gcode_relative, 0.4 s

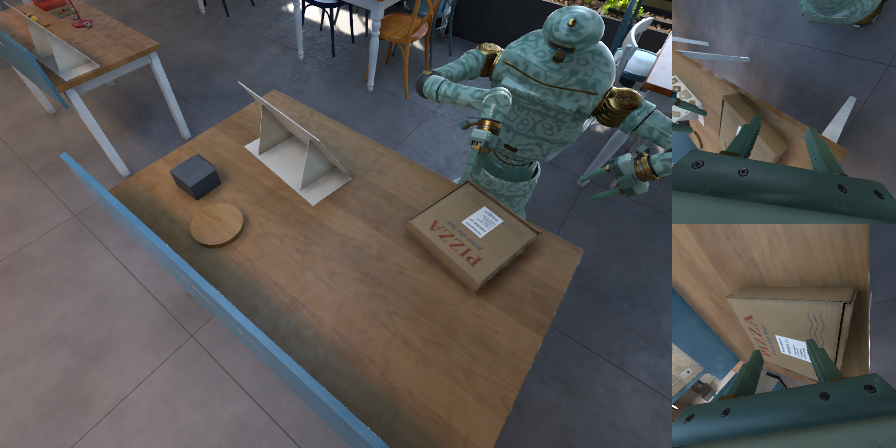R 648 -12 151, 61 20 -77, -79 18 -58, 60. L 479 295 148, 14 -57 -81, 0 82 -57, 60. Base. Camera 1530 156 924, -46 -38 -80, -64 77 0

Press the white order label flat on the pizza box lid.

T1 G91 G1 X-61.6 Y-62.1 Z30.7
